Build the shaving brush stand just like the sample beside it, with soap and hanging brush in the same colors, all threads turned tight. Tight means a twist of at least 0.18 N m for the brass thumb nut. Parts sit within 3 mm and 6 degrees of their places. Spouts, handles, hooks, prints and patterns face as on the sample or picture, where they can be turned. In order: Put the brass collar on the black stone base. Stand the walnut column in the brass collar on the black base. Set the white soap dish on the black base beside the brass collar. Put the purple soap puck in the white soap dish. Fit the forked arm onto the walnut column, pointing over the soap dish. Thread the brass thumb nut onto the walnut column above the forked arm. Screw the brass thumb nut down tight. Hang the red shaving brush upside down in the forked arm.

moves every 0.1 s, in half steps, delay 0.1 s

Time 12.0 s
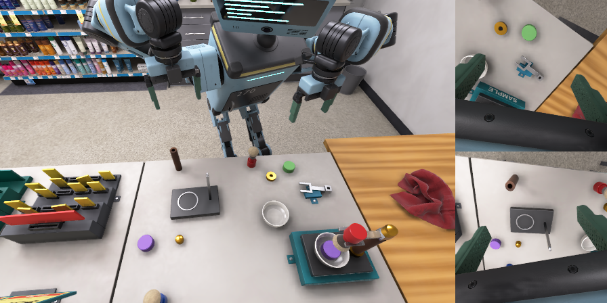C551 R469592374500600500593500538110e414558422 L568606372500600500593500538110e624565424

hold
R500496500 L500496500
R500486500e492504486 L500486500e502506492
R499474502e488500477 L499474502e503502488
R499464502e489486480 L500464500e501490491
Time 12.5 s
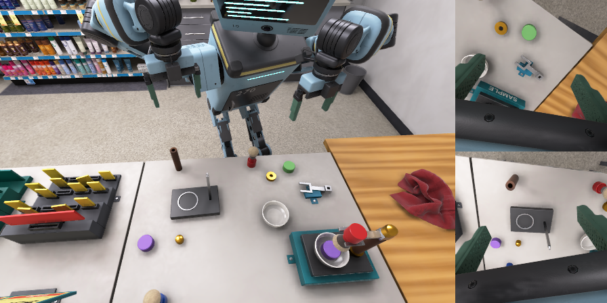C551 R469590374500600500593500538110e413558421 L568604373500600500593500538110e624565423

R500454500498500499500e494474487 L500452500498500499500e497480494
R501444503e499466490 L502442501e493474496
R501450503e499462495 L499450502e494470499
R500454500e499460497 L499454502e493466500
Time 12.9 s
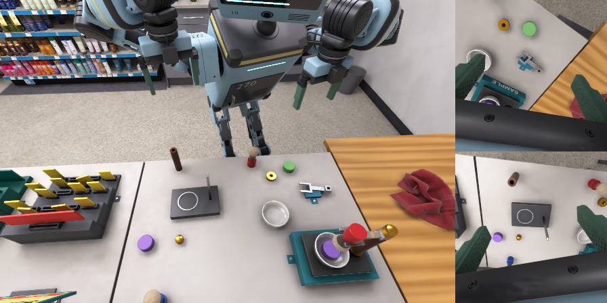C551 R469579374500600499593500538110e412554418 L568592373501600499593500538110e623561422

R500460500e498460499 L500458500e495466501
R499460502e497460501 L500458500e495466501
R499456502498500499500e498456503 L499456502498500499500e494462503
R500454500e498454503 L499456502e494460506
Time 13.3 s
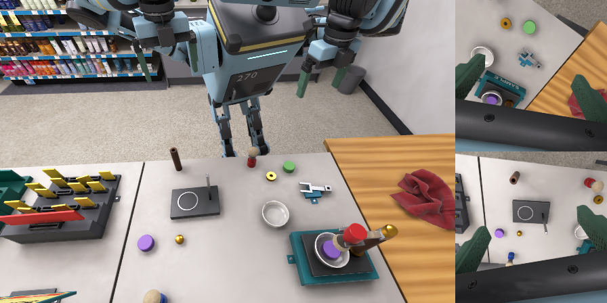C551 R469570374500600499593500538110e411545417 L568583373501600499593500538110e622554422

R500456500e500452504 L499456502e493460508
R499458502e500452504 L500456500e491460508
R499458502e499450506 L500456500e490460510
R499456502e499446509 L500456500e489458512
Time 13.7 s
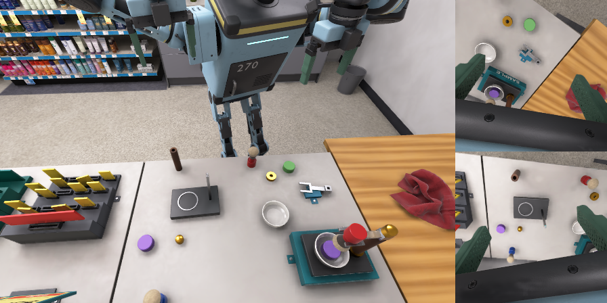C551 R469561375501600498593500538110e411534418 L567574373501600499593499538110e620545424

R500456500e501444510 L500458500e488458514
R501462498e501446510 L500462500e487462515
R501466498e502448508 L501466498e484466516
R501474498e504448509 L501476498502500501500e481470517
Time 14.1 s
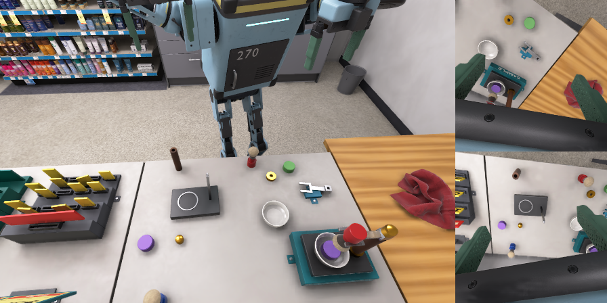C551 R469551375501600498593500538110e411523420 L567564373501600499593499538110e617536426

R503486495502500501500e504458505 L502490497e483482513
R502500492503500502500 L503504495502500501500
L503510495
hold
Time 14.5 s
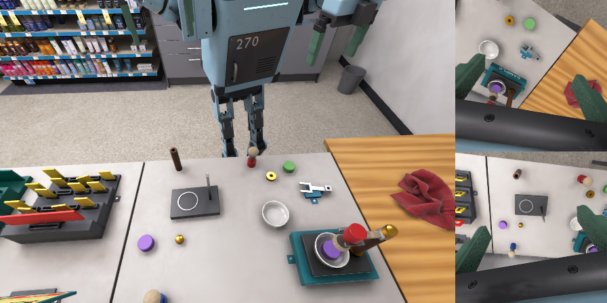C551 R470549374500600501593500538110e413514421 L568563372500600500593500538110e614532429

L499490502
L498492503500500500500
hold
B504496492
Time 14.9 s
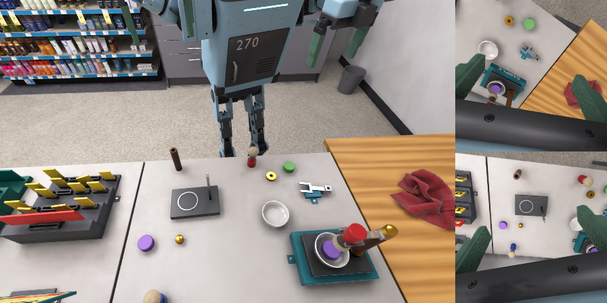C551 R469549374500600500593500538110e413514421 L568563372500600501593500538110e614533429

L500498500 B512489476
B520481458
B527475445
B530471437
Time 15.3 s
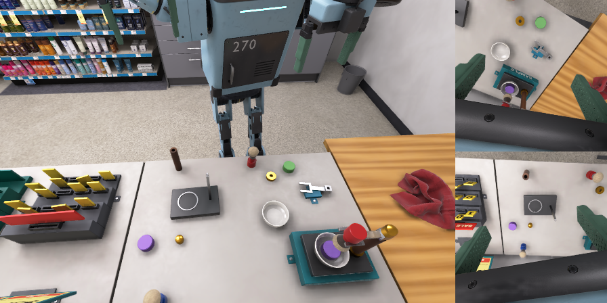C551 R458549372500600500595501530110e407514423 L556562362500600500596500530110e608533418

B531470435
B529472439
B525476448
B518483462
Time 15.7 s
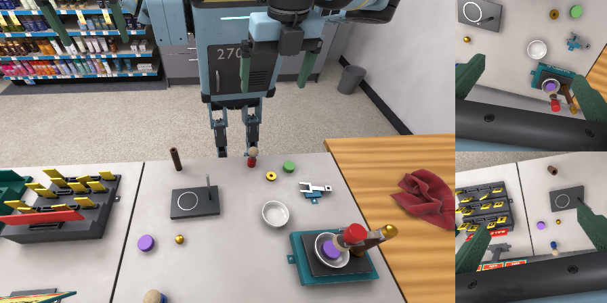C551 R430549370500600500599500511110e390514430 L525563342501600501599499511110e587533387

B509491480
hold
hold
hold
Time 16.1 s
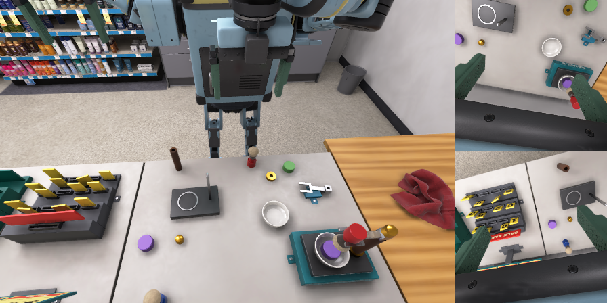C551 R423549371500600500600500506110e384514434 L515563338501600501600499506110e577533376

hold
hold
hold
hold
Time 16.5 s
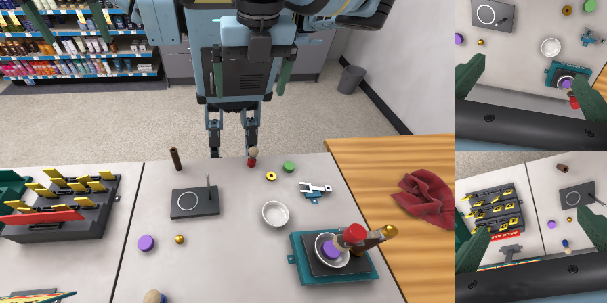C551 R423549371500600500600500506110e385514434 L516563338500600501600500506110e578533377

L502500501
R500502500 L500500500
R497506498501504498500
R490512497499512497500
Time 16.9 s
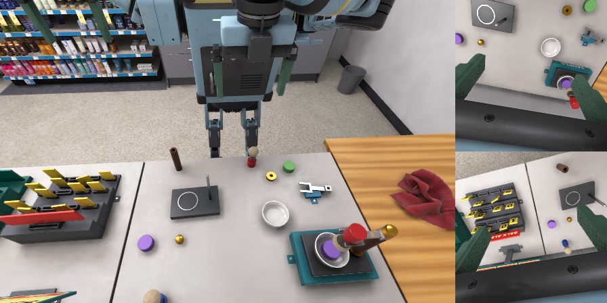C551 R423549371500600500600500506110e384514434 L516563338500600501600500506110e578533377

R486518496499520495500
R483524497498526492500
R481532496498534487500e472544505
R481542493499540486500e468556503 L500500500
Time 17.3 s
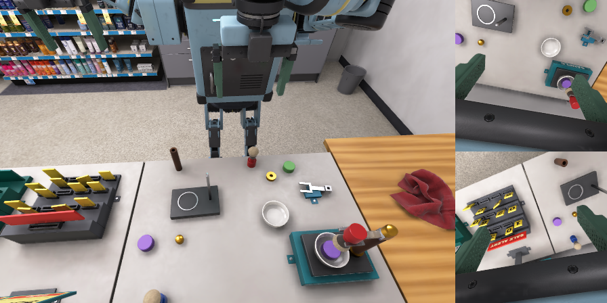C551 R420554370505600499599495490110e382518435 L516563338500600501600500506110e578533377

R480550491502544485500e470558504
R483558490503548483500e470566504
R490560490504552481500e469574505
R496568491506554478500
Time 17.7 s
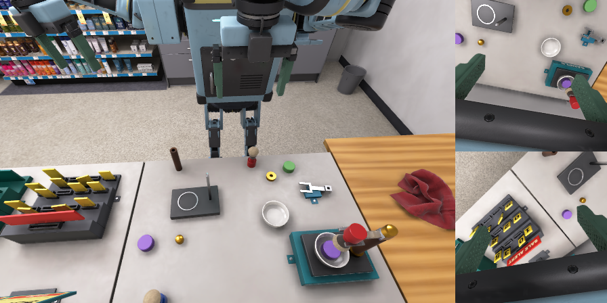C551 R416565368516599496589484456110e375531436 L516562338500600500600500506110e578533377

R504572489509556477500
R514574487511556476500
R524574486514554476500
R534572485515552474500
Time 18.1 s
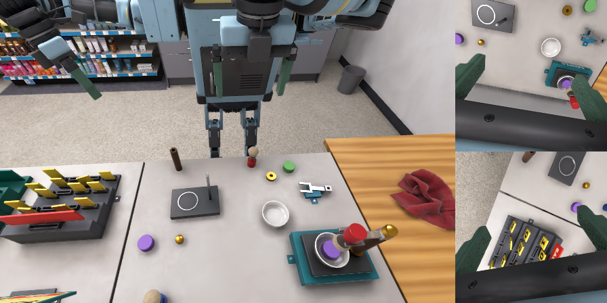C551 R417579366529595494564476427110e370549436 L516563338500600501600500506110e578533377

R543566485517550475500e501592487
R551560488519546474500e506590482
R557554489519542474500e512582479
R560550488520538477500e514582483
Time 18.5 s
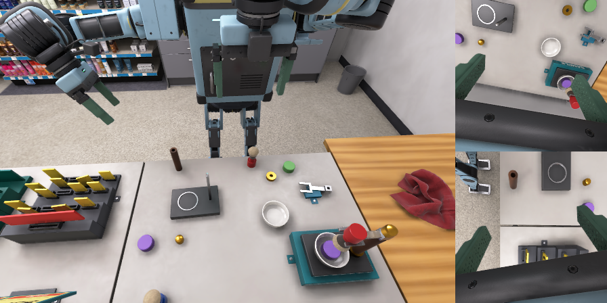C551 R428595363546588492524479405110e370569433 L516563338500600501600500506110e578533377

R562538489517532478500e518570480
R560532493516528479500e520562481
R556528495517524482500e519554483
R549518496513520485500e521546484
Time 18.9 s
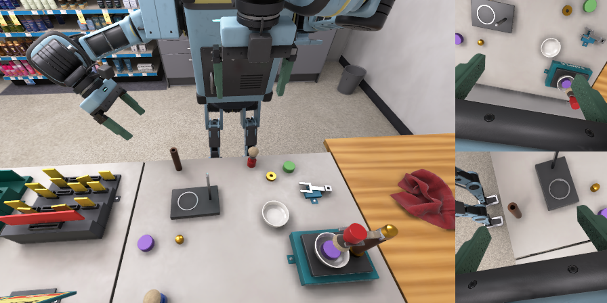C551 R439603361556582491501489401110e373585429 L516563338500600501600500506110e578533377

R540514498511514488500e517536487
R531510499509510492500e513524489
R520506498506508494500e508514493
hold
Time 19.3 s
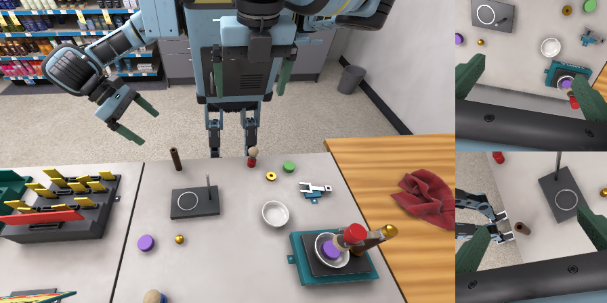C551 R448606360562578492488499401110e377593426 L516563338500600501600500506110e578533377

R502502501
hold
hold
hold
R501520503500500500460 L503540502502498501460e517502498
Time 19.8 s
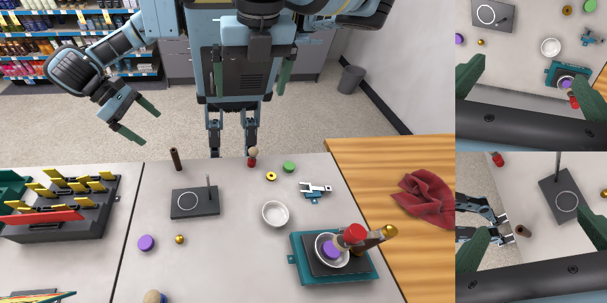C551 R449607360563577491486500401110e377594426 L516563338500600501600500506110e578533377

R502544508500500500460 L509580505506492501460e532508497
R510570519502500501460 L521600512515480502464e542526492
R515582530500500500465 L532596521521468503500
R519592539 L541596528528458507500
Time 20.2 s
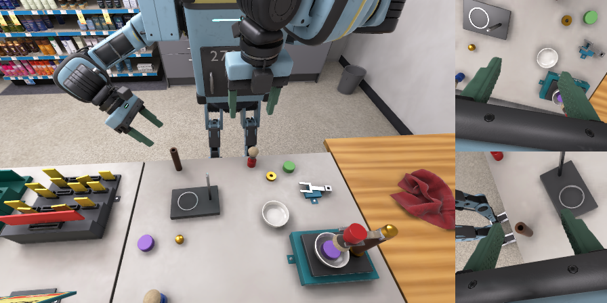C551 R451618363563577491486500401065e377596430 L519579340499600508599500516066e583535376

R519588543 L547592531531452511500
R516574537 L548594532531450513500
R511554525 L547596531532452516500
R505530512 L546594529530452520500
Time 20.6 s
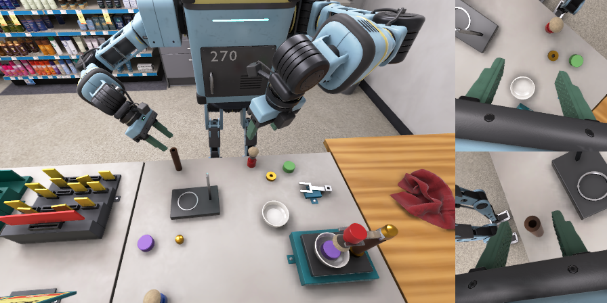C551 R454635371564577491487500401052e378602440 L529600347485595527587500550065e599549375

R502512504 L544594528526450522500
L545592526523450525500
L543592525522450526500
L544592523521452528500
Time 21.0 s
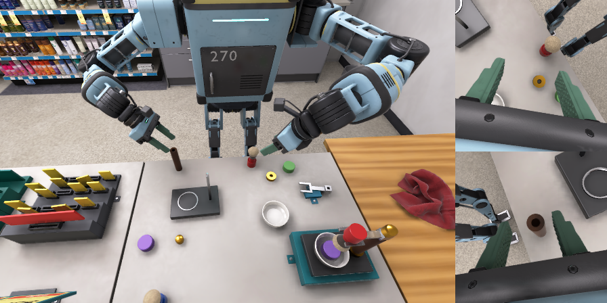C551 R455638371563577491486500401052e379603442 L538620353457584534563500578065e619567382

L543592522517452531500
L542590519514452531500
L543586518511454529500
L536572514507462525500
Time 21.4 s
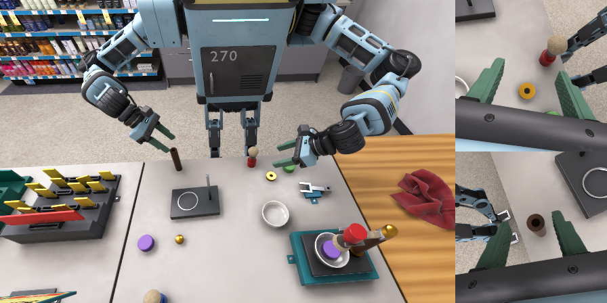C551 R455638371563577491486500401052e379603441 L547639358429567523531500595065e635583399

L526554508503472518500
L512532503501486510500
L504514500500496504500
hold
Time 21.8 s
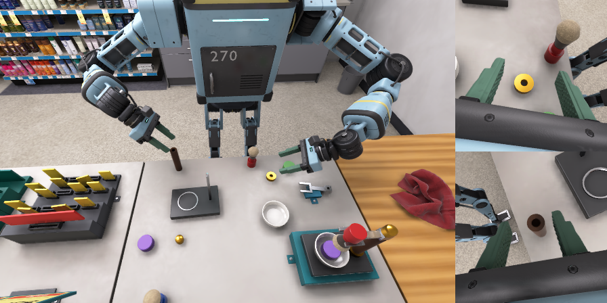C551 R455638371563577491486500401052e379603441 L552649360419558512514500599065e642591410

hold
hold
L499512502
L497526501
L496546502
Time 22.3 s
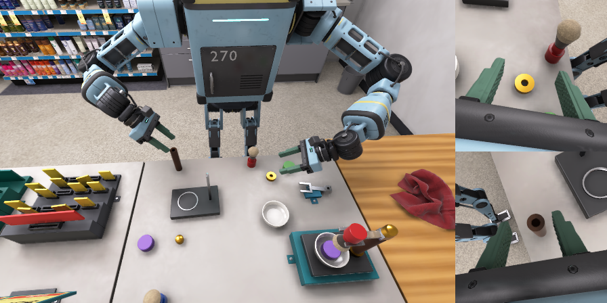C551 R455638371563577491486500401052e379603441 L552650360419557512514500599065e642592410

L495560501500498500500
L491560504e481524493
L485552503
L481544501
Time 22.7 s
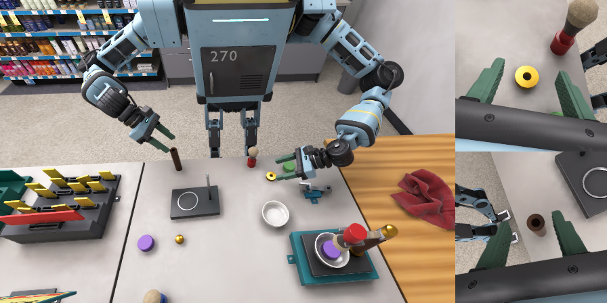C551 R455638371563577491486500401052e379603441 L551660360419557511513500599065e638597410

L482542503
L486530501
L490520501
hold
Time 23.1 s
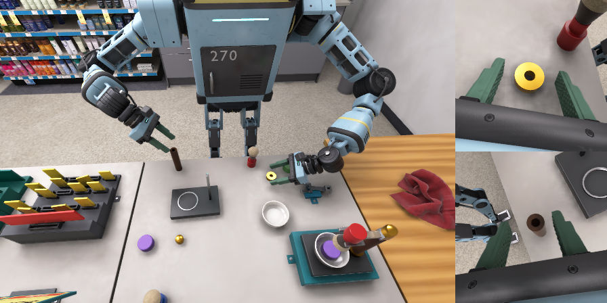C551 R455638371563577491486500401052e379603441 L547670361419557511513500599065e634602408

hold
L500500500500500500468
hold
hold
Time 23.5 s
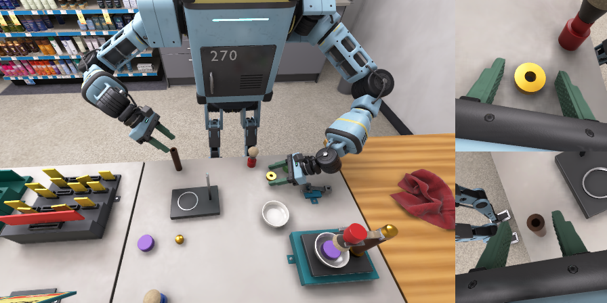C551 R455638371563577491486500401052e379603441 L546671361419557511513500599058e633603408

hold
hold
L500496500
L498488499500500500495
L490470494
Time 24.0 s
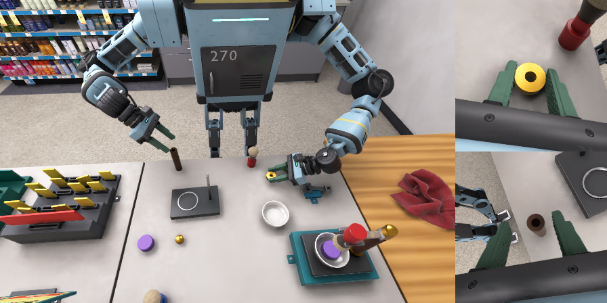C551 R455638371563577491486500401052e379603441 L546671361419557511513500599036e633603408

L478452490500498500500
L455432481500494500500
L437422473500492500500
L425418466500490500500
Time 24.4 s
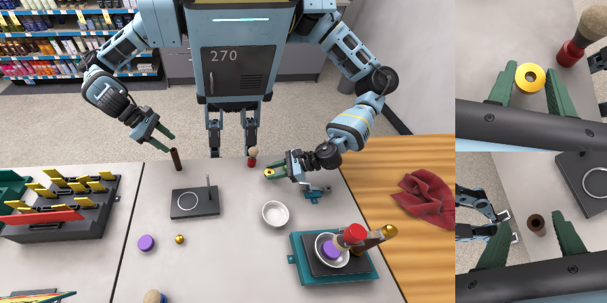C551 R455638371563577491486500401052e379603441 L541662358419558509511500599036e634599406

L423420465500490500500
L422418467500490500500e468456447
L422418467499490502500e464452447
L422418467499490502500
